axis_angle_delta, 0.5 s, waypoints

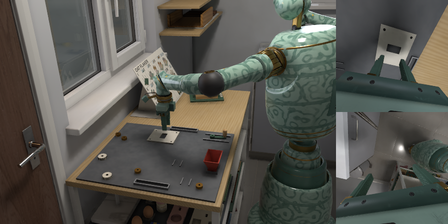R 323 -464 209, 1 0 -100, -86 50 0, 110. L 386 535 74, 0 -1 -100, 53 -85 1, 43. Base. Camera -637 1407 772, 68 -59 -43, -67 -74 -5

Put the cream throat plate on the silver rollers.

right position: 0.0 0.0 0.0; rotation: -0.86 0.50 0.09 0.1
left position: -0.7 4.0 -3.3; rotation: 0.24 0.06 -0.97 1.9
